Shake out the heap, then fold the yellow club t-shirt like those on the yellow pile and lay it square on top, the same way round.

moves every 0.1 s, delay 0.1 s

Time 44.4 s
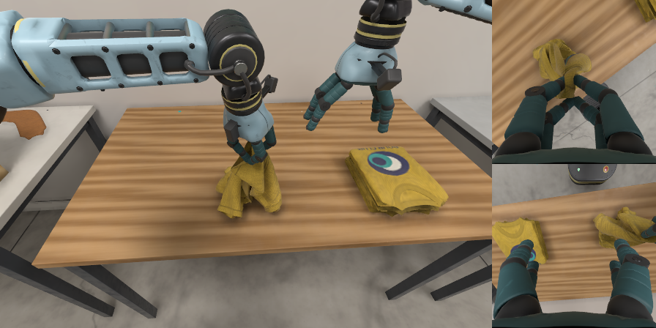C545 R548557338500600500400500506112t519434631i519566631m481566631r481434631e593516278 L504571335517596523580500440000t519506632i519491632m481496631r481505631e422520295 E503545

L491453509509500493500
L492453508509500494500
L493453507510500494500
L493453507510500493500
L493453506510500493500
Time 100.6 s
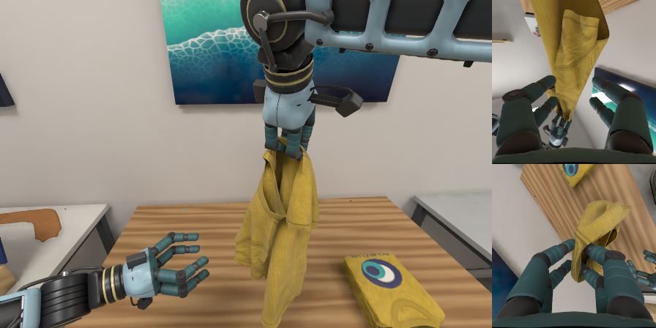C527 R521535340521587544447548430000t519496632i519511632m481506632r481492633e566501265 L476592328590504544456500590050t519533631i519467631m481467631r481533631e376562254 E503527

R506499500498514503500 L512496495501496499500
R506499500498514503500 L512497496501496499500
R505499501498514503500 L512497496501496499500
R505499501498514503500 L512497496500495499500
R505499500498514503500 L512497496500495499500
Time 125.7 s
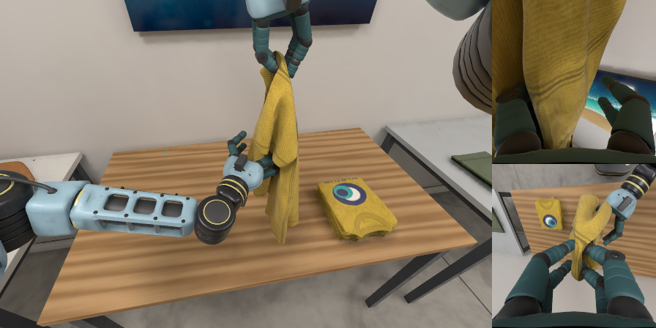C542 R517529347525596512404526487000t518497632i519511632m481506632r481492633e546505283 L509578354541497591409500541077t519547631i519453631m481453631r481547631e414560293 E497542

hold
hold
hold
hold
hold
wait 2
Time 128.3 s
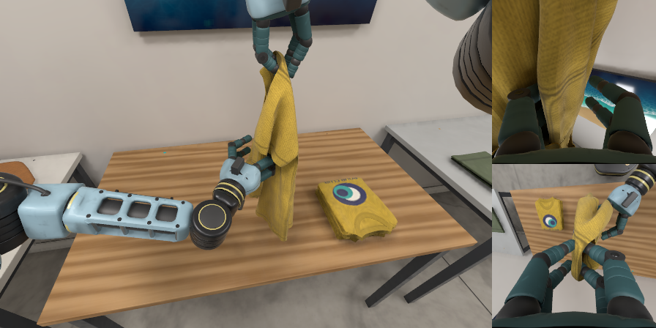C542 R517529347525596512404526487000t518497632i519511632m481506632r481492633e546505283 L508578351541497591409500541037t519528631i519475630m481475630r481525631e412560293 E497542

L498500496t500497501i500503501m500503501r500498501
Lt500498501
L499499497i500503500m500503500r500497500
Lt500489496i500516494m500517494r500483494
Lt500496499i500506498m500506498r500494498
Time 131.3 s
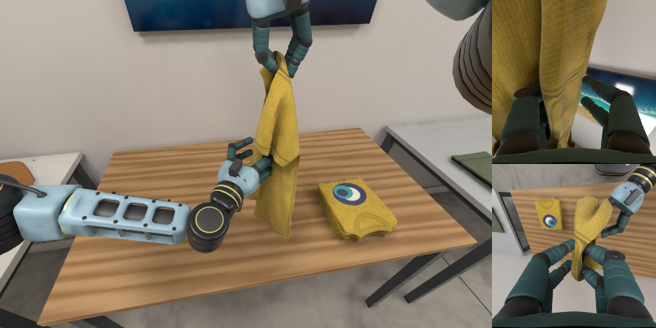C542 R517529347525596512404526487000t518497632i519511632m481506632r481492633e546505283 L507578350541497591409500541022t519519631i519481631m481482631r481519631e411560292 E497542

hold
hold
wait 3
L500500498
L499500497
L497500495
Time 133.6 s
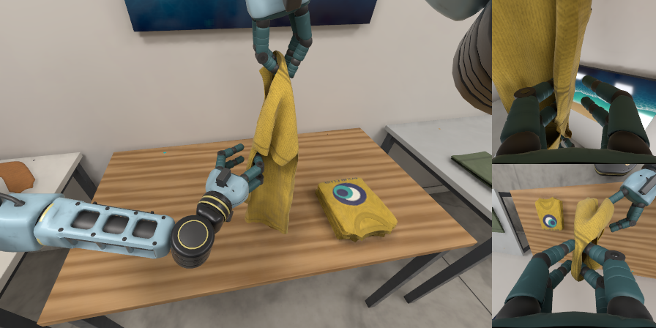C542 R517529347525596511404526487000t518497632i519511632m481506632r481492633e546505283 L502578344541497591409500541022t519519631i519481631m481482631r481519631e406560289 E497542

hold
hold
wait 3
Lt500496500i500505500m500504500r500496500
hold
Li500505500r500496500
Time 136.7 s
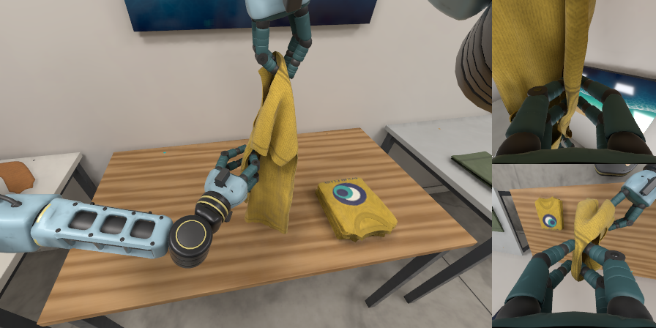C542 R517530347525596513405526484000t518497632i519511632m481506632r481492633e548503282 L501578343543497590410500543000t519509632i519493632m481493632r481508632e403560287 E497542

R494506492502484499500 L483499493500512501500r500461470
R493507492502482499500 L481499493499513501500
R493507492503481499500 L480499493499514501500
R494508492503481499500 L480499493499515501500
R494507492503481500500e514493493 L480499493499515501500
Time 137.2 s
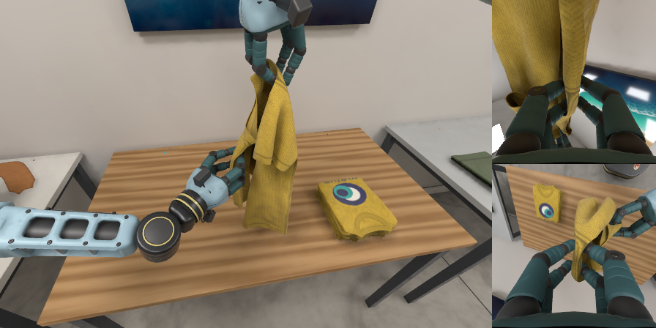C542 R514533345523595521411529464000t518497632i519511632m481506632r481492633e554500279 L494578341558498582418500558000t519508632i519493633m481493632r481508632e390557277 E497542

R495506492502481500500e514494494 L481499493499515501500
R495506493502481500500e513495495 L481498493499515502500
R496505494502481499500 L482499494499515502500
R497505495502481499500 L482498495499515501500
R497504495503481499500 L483499496499515501500
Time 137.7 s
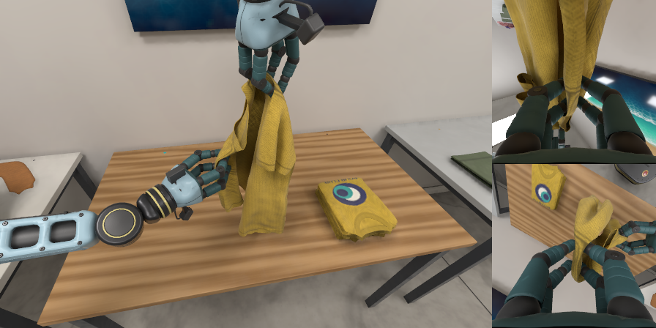C542 R511536343517594529424531443000t518497632i519511632m481506632r481492633e560498277 L486577339574500568432499574000t519508632i519493633m481493632r481508632e381558264 E497542

R498503495502482500500 L483500497499513502500e491512479
R499502496502484500500 L484502499499510503500
R500502497502485500500 L486501499499510503500
R500501497502484499500 L488500498499512503500
R501500498503484499500 L488498497498513504500
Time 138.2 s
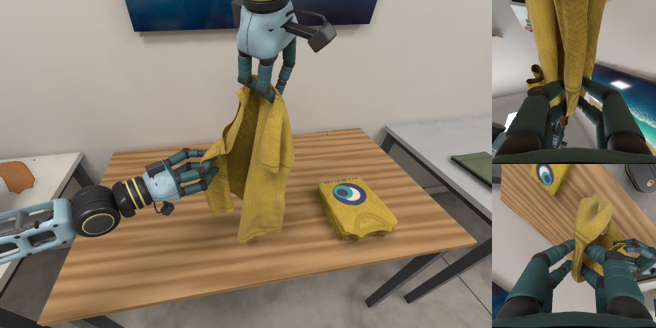C542 R510537342510593535440534427000t518497632i519511632m481506632r481492632e566498276 L480577338584502555445499584000t519508632i519493633m481493632r481508632e378556259 E497542

R502500498503485498500 L486497497496512509500
R502500497503486498500 L485494497495510514500
R501499497503487497500i500459470 L484491497494508517500e503459495
R501499498504488497500 L483487498494506518500e505459494
R501500498504489497500 L483485499494506519500e507460494
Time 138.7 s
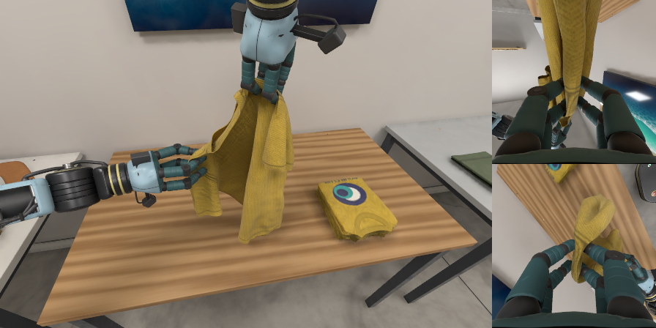C542 R510537341505591541457539418000t518497632i519511632m481506632r481493632e570498275 L474576337590517541459497591000t519508632i519493633m481493632r481508632e379541257 E497542

R502500498504489498500 L484482499494506519500e509460495
R502500498503489498500 L485481499494506519500e511463496
R502499498503489498500 L486479499494506519500e512467498
R502499498504489497500 L488479499494506519500e513469500
R502499499504489497500 L490479499494506519500e515471503
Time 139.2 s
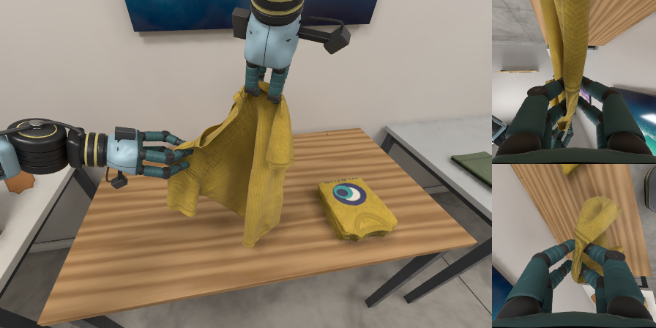C542 R510537341501589546472544415000t518497632i519511632m481506632r481493632e574498275 L467569337585542531468495594000t519508631i519493633m481493632r481508632e383527255 E497542

R501500498504488497500 L493479499495506518500e517472505
R501500499504489497500 L496480499496505518500e517476506
R502499498503491498500 L499481499499503518500e515479504
R503499499502494498500 L501482498502501518500e513481501
R503499498502496498500 L502481498505499518500e512482498
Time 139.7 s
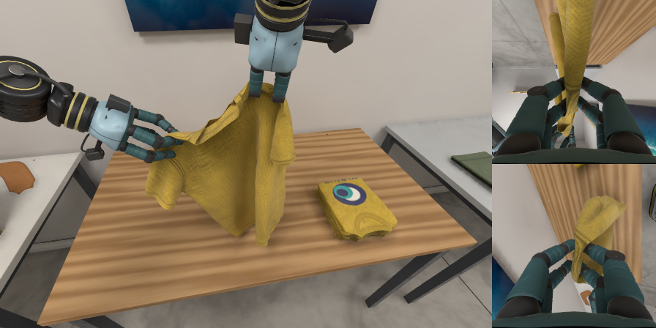C542 R510537341498587550486549414000t518497632i519511632m481506632r481493632e577499274 L464562337574564523475493597000t519508631i519493633m481493632r481508632e388517256 E497542

R503499498502497498500 L502482498507498518500e512482497
R504499498502497498500 L503482498508498518500e512483497
R505499499502497499500 L503482499508498518500e513484498
R506500499502497499500 L503482499508498518500e513484499
R507500499502497498500 L503482500508498518500e514485500
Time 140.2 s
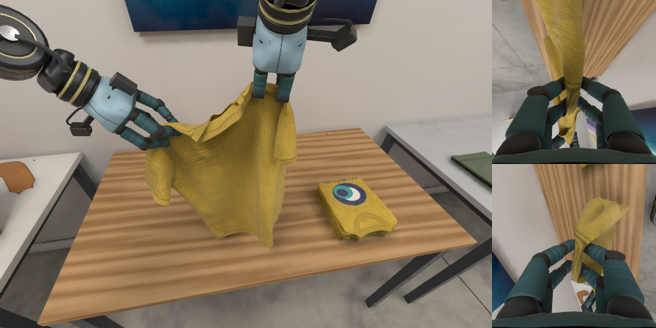C542 R511537342498585552491552415000t518497632i519511632m481506632r481493632e578499274 L464555337555577532477478595000t519508631i519493633m481493632r481508632e393510255 E497542

R507500499502497498500 L504482500508497518500e515485501
R508500499502497498500 L504482500508497518500e515486502
R508499499502497498500 L504482500508497518500e516486503
R509499499502497498500 L505482500508498518500e517487504
R509499499502497498500 L506482500508498518500e517488505
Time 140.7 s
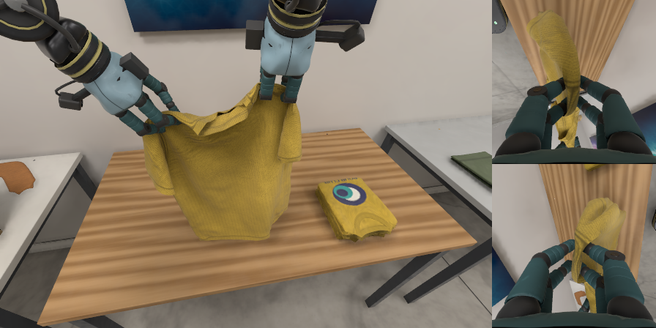C542 R514537342498584554496554416000t518497632i519511632m481506632r481493632e581499273 L464549338533584542481462591000t519508631i519493633m481493632r481508632e399505255 E497542

R510500499502497498500 L506482500508498518500e518489506
R510500499502497498500 L506482501508498518500e519489507
R510500499 L506482501508498518500e519491508
R510499499501497499500 L507483501508498517500e518492509
R509499499501497499500 L507484500507498515500e516494510
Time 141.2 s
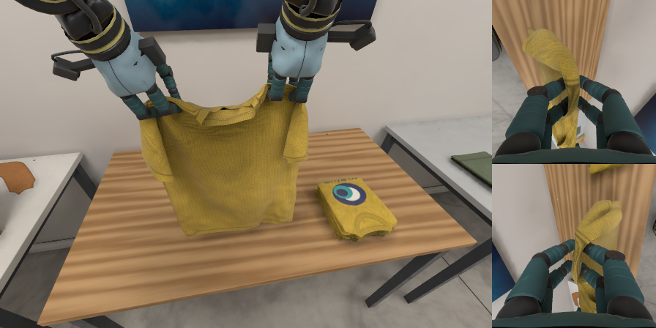C542 R517537342498583556501556417000t518497632i519511632m481506632r481493632e584500271 L466542339511585552490449585000t519508631i519493633m481493632r481508632e406500257 E497542

R507499499501498498500 L506487500505498512500e514496509
R506499498501499499500 L504490500504498509500e510498507
hold
hold
hold
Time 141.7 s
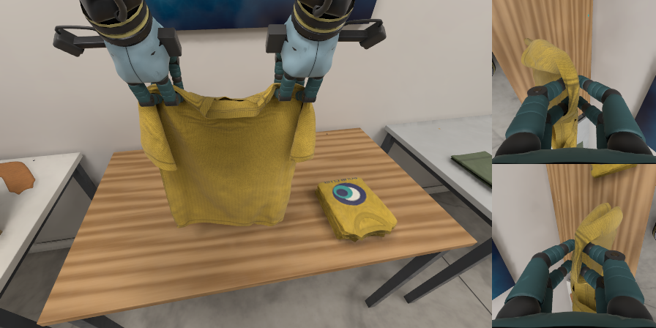C542 R520537342497582557503557418000t518497632i519511632m481506632r481493632e586501271 L467537339498582557495443582000t519508631i519493633m481493632r481508632e409499259 E497542

hold
R500500499
hold
R500500499
R499500499
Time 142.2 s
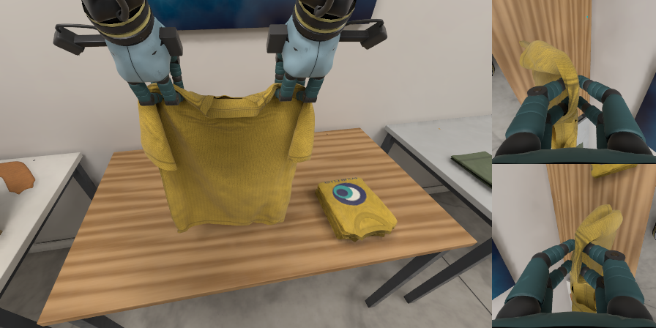C542 R520537342497582557503557418000t518497632i519511632m481506632r481493632e586501271 L467537339497582558496442582000t519508631i519493633m481493632r481508632e410499259 E497542

hold
hold
hold
hold
hold
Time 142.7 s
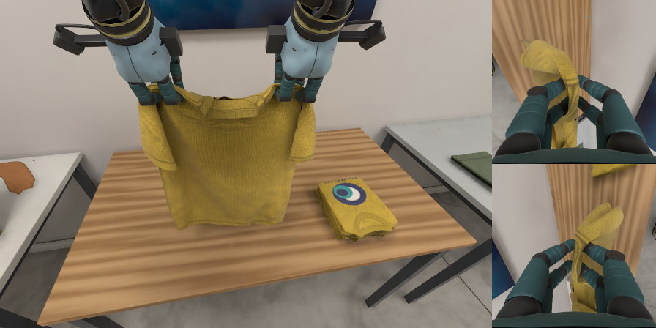C542 R520537342497582557503557418000t518497632i519511632m481506632r481493632e586501271 L467537339497582558496442582000t519508631i519493633m481493632r481508632e410499259 E497542

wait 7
R501501497499499500500 L500500497498501499500
R501502495496499501500 L500501495496501498500e496506507
R502503492492499502500 L500503492492501497500e493510511
R502505490489499503500 L500505490489501496500e493511512
R502506489486498504500 L500507488487502495500
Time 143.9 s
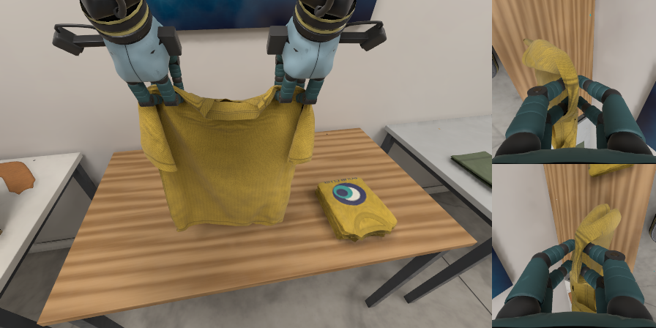C542 R520538341496585553503553415000t518497632i519511632m481506632r481493632e587502272 L467538338500585553495447585000t519508631i519493633m481493632r481508632e408501262 E497542

R503507487485498504500 L500508487485502495500
R503508486484498504500 L500508486484502494500
R504508485483498504500 L500508486483502494500
R503509485483498505500 L500508485483502493500
R503509486482498505500 L499508485483502494500
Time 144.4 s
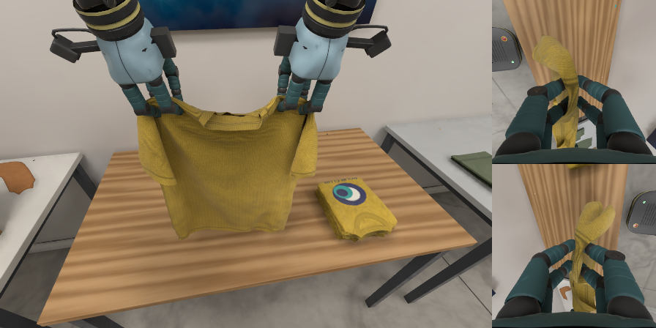C542 R521542335489594533503534406000t518497632i519511632m481506632r481493632e589505274 L467542333508594534494467594000t519508631i519493633m481493632r481508632e406505265 E497542

R503509486482498504500 L499508486483502494500
R504508486483498504500 L500508486484502494500
R504508487484498504500 L500508487484502494500
R503507488485498504500 L500508487486502494500
R502506490488499503500 L499506489488501495500
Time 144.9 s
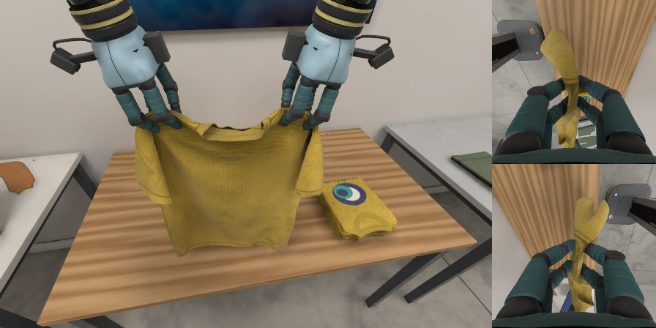C542 R522546330483598510504511401000t518497632i519511632m481506632r481493632e591509278 L468545327517598512495489599000t519508631i519493633m481493632r481508632e405508268 E497542

R502505491491499502500 L499505492491501497500
L500503494494501498500
R501501496497500501500 L500501496
hold
hold
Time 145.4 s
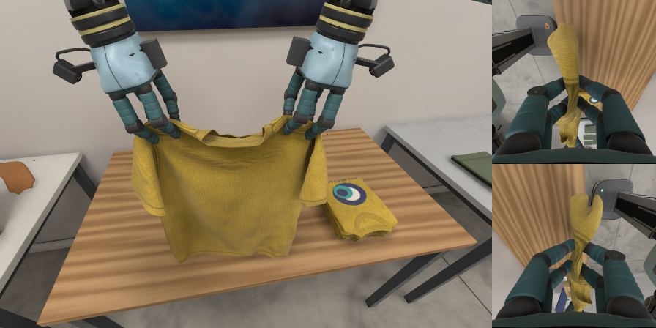C542 R522547327480598500505501400000t518497632i519511632m481506632r481493632e591510279 L467547324521598501496500600000t519508631i519492633m481493632r481508632e404510270 E497542

hold
hold
hold
hold
hold
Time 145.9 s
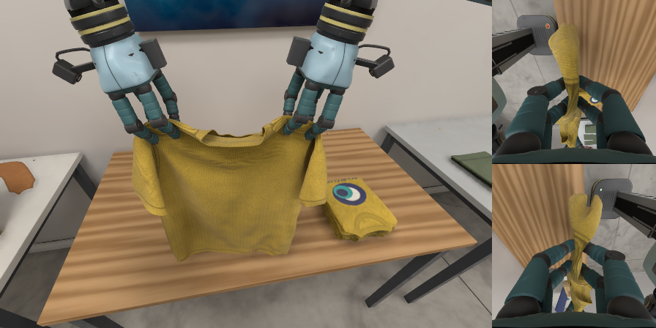C542 R523547327479598500505501400000t518497632i519511632m481506632r481493632e591510279 L467547324521598501496500600000t519508631i519492633m481493632r481508632e404510270 E497542

hold
hold
hold
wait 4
R502499499 L498500499500499500500
R504499499499500500500 L496500499
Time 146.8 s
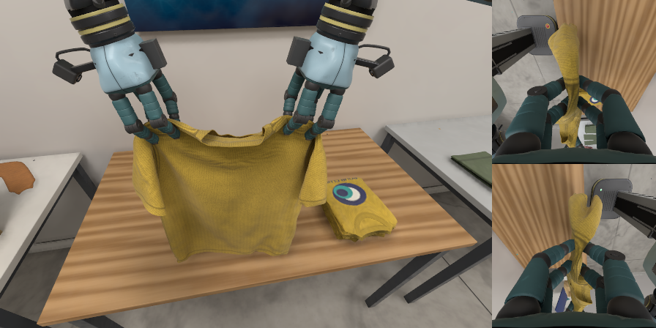C542 R522547327479598500505501400000t518497632i519511632m481506632r481493632e591510279 L467547324521598501496500600000t519508631i519492633m481493632r481508632e404510270 E497542

R506499499 L494500499
R505493501500500500500e499497498 L495493501501499500500
R503461513507501500500e488487495 L496461512508498501500
R500430523514503501500e474478494 L497429523514497501500
R499433521513503501500 L498432521513497501500
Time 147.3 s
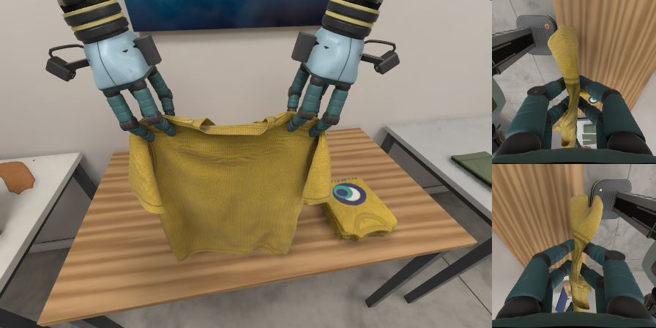C542 R524541330479598502504503400000t518497632i519511632m481506632r481493632e589507277 L465541327520598505494496600000t519508631i519492633m481493632r481508632e406508269 E497542

R500464508507501500500 L499464508506499500500
R501523486492498499500 L501523486492502500500e494506502
R502568469480495499500 L502569469480504499500e480519506
R502569469479496499500 L502570469479504499500
R502537482488498499500 L501538482488502499500
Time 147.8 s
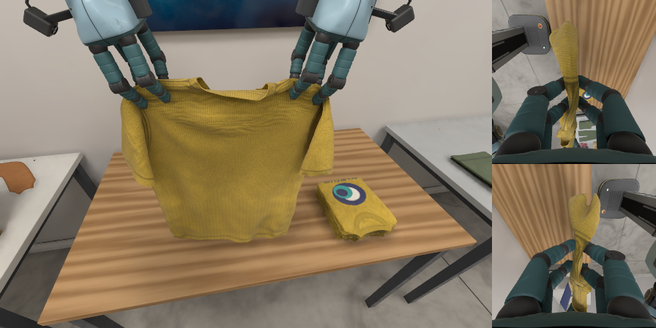C542 R524541329480598499505500400000t518497632i519511632m481506632r481493632e590509279 L465541326520598501495500600000t519508631i519492633m481493632r481508632e405509270 E497542

R500476507506501500500 L499477507506499500500
R498431526520504501500 L498430526520496501500
R498430525520504501500 L498429525520496501500
R499461512511503501500 L500461512511498501500
R501522489494499500500e506505502 L501522489494501500500e494505501
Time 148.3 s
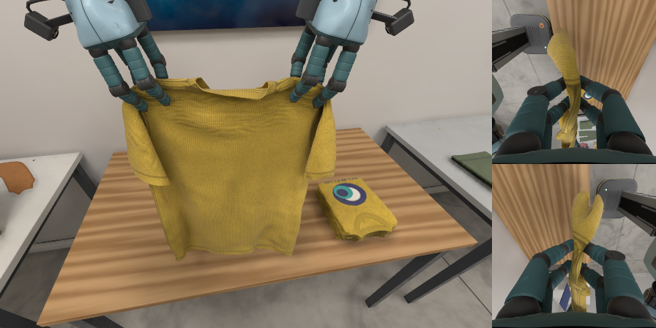C542 R524530333479597509503510401000t518497632i519511632m481506632r481492632e585505278 L465530330520597511493490599000t519508631i519492633m481493632r481508632e410505269 E497542

R502569472480496499500e520519507 L502569472480504499500e480519505
R502570471480496499500 L501570471480504499500
R501537482488497499500 L500537482489503499500
R500476506506501500500 L499476506506499500500
R499430525520504501500 L498430525520496501500
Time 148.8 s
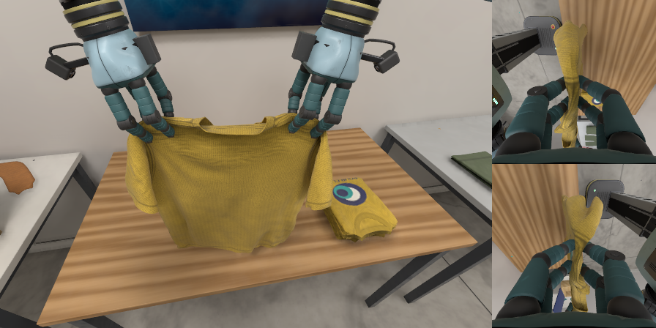C542 R524547326480598492506493400000t518497632i519511632m481506632r481492632e590509278 L465547323521598495496506600000t519508631i519492633m481493632r481508632e405510269 E497542

R499429525521504501500 L499429525520496502500
R499462513512502501500 L500462513512498501500
R501523490494499500500e506506503 L501523490494501500500e494506502
R502569472480496499500e519520508 L502569472480504499500e479520506
R502569471479496499500 L501569470479504499500
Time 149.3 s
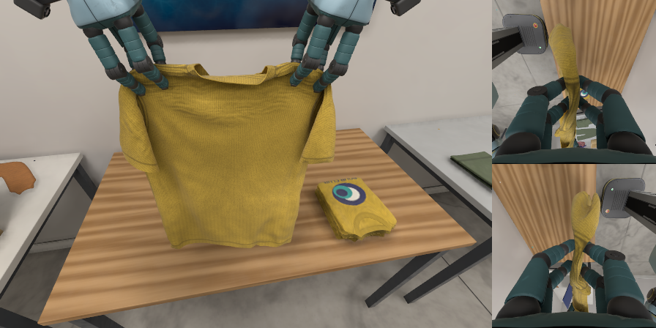C542 R524534332479598506504507400000t518497632i519511632m481506632r481492632e588508279 L465534329520598508493493600000t519508631i519492633m481493632r481508632e407508270 E497542

R501543479 L500543479
R501514492496499500500 L499515492496501500500
R501500500501500500500 L499500501501500500500
R501496504503500500500 L499496504503500500500
hold
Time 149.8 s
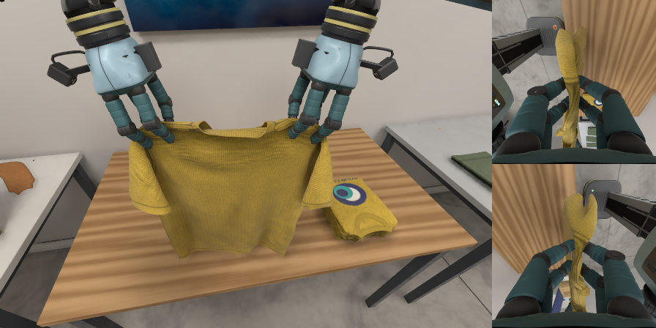C542 R525548326480598492506493400000t518497632i519511632m481506632r481492632e591511280 L465548323521598495496506600000t519508631i519492633m481493632r481508632e404511270 E497542

hold
hold
hold
hold
hold
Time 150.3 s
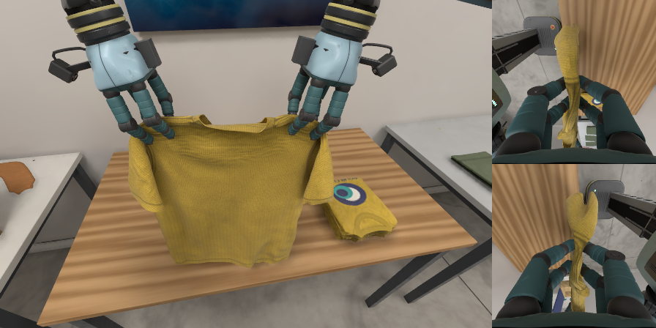C542 R525547327480598493507495400000t518497632i519511632m481506632r481492632e591510279 L465547324521598496496505600000t519508631i519492633m481493632r481508632e404511270 E497542

hold
hold
L500500499
R500499498
hold
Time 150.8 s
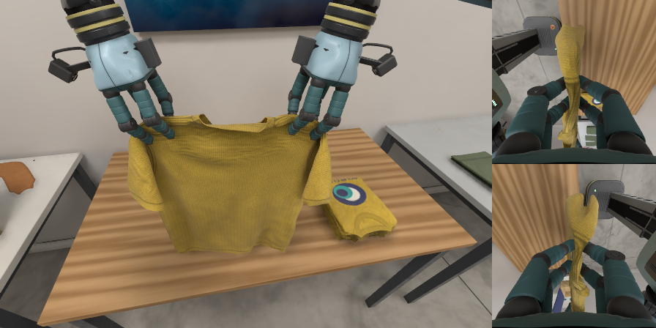C542 R525547327480598493507495400000t518497632i519511632m481506632r481492632e591511280 L465547324521598496496505600000t519508631i519492633m481493632r481508632e404511270 E497542

hold
hold
hold
hold
hold
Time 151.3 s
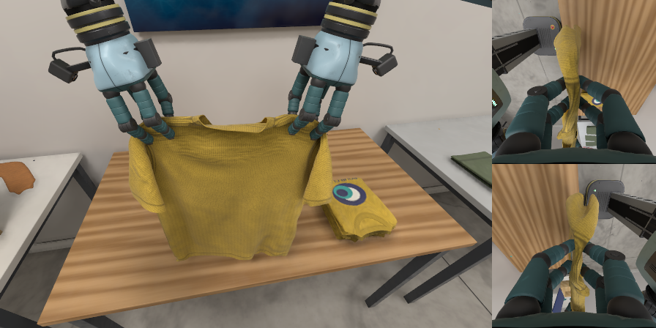C542 R525547327480598493507495400000t518497632i519511632m481506632r481492632e591510280 L465547324521598496496505600000t519508631i519492633m481493632r481508632e404511270 E497542

hold
hold
hold
hold
hold
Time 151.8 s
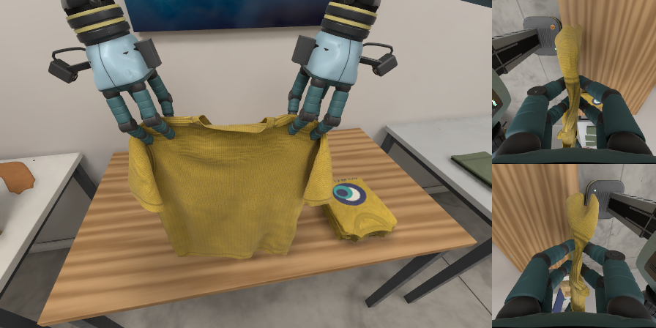C542 R524547327480598493507495400000t518497632i519511632m481506632r481492632e591510280 L465547324521598496496505600000t519508631i519492633m481493632r481508632e404511270 E497542

hold
hold
hold
hold
hold
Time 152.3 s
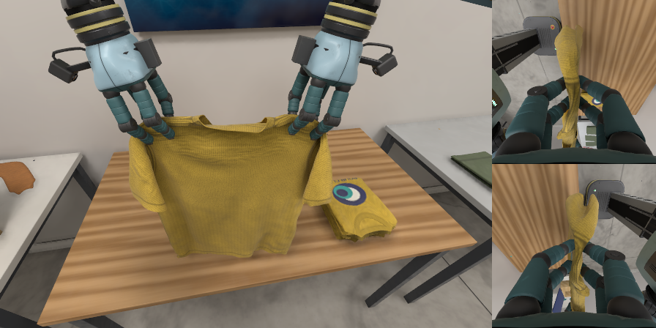C542 R524547327480598493507495400000t518497632i519511632m481506632r481492632e591510280 L465547324521598496496505600000t519508631i519492633m481493632r481508632e404511270 E497542

hold
hold
hold
hold
hold
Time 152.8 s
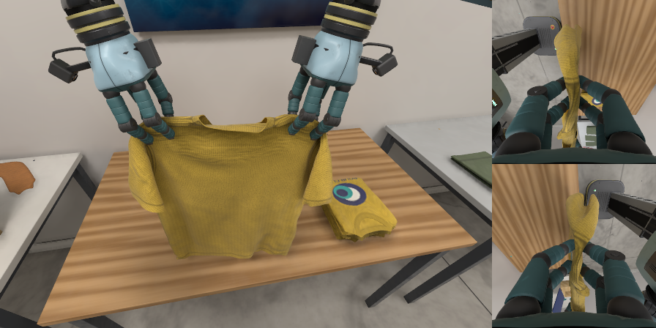C542 R524547327480598493507495400000t518497632i519511632m481506632r481492632e591510280 L465547324521598496496505600000t519508631i519492633m481493632r481508632e404511270 E497542

hold
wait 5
R501500495 L500499495
R501500490 L501500490
R501499484501501500500 L501499484
R501499478 L501499478501499500500
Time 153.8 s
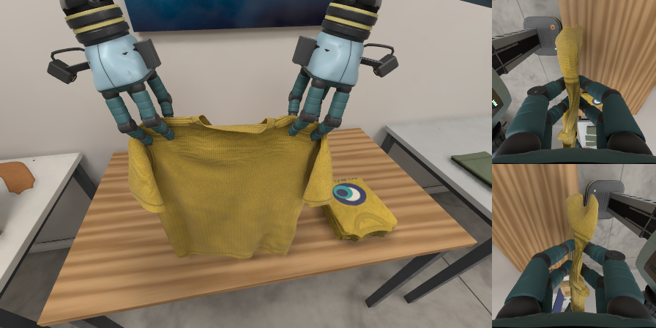C542 R525547325480598494506495400000t518497632i519511632m481506632r481492632e592510278 L465547323521598496496505600000t519508631i519492633m481493632r481508632e403511269 E497542

R501499474 L501499474
R502499471501500500500 L501499470501500500500
R502500469501500500500 L501499469501500500500
R502500469501500500500 L502500469501500500500
R502500469501500500500 L502500469501500500500e490499484
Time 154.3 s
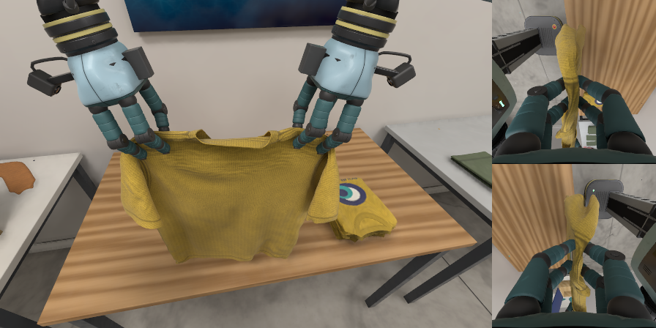C542 R525547315479598496506497400000t518497632i519511632m481506632r481492632e598511273 L466547313521598498495503600000t519508631i519492633m481493632r481508632e398511264 E497542

R502499469501501500500 L502500469501500500500
R502499468 L502499468
R502499468501500500500e511499485 L502499468501500500500
R502500470501500499500 L501499470
R502500473501500500500 L501500473501500500500
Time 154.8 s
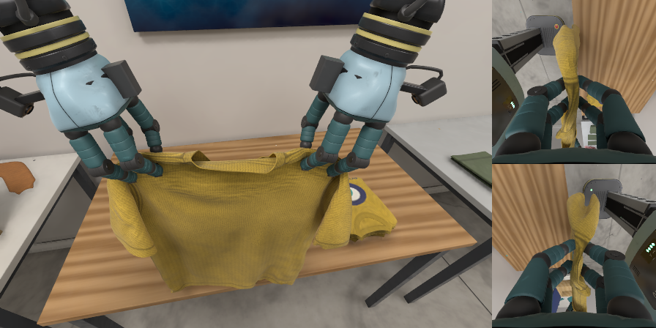C542 R526547303479598498505499400000t518497632i519511632m481506632r481492632e603511268 L466547301521598500495501600000t519508631i519492633m481493632r481508632e393511257 E497542

R501500478501500500500 L501500477
R501500483 L501500483
R501500489 L501500489
hold
L500499497
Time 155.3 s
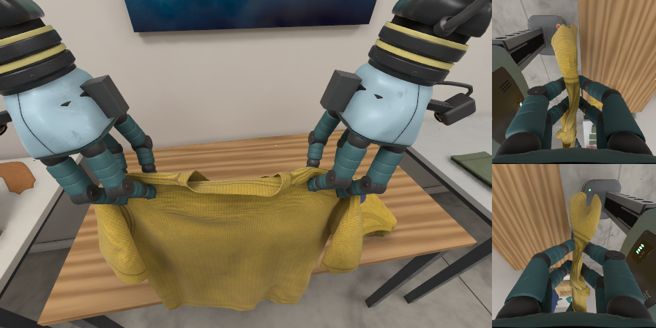C542 R526547296479598499505500400000t518497632i519511632m481506632r481492632e605511265 L467547294521598501495500600000t519508631i519492633m481493632r481508632e391512255 E497542

hold
hold
hold
hold
B500500505
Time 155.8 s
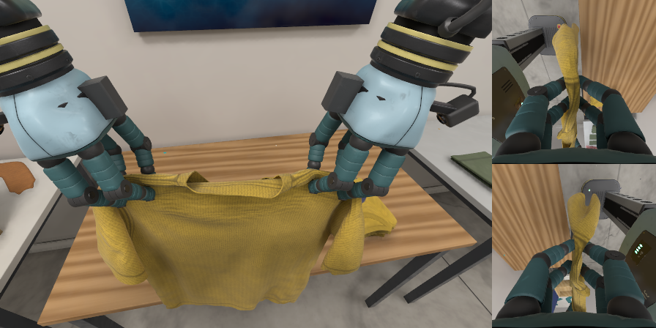C542 R526547296479598499505500400000t518497632i519511632m481506632r481492632e605511265 L467547293521598501495500600000t519508631i519492633m481493632r481508632e392512255 E497542

B500500518
B500500533
B500500540
B500500533
B500500516
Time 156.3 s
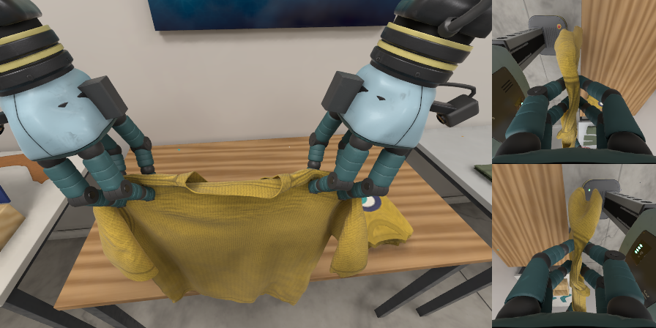C542 R526547296479598499505500400000t518497632i519511632m481506632r481493632e604511266 L467547293521598501495500600000t519508631i519492633m481493632r481508632e391512254 E497542

hold
hold
hold
hold
hold
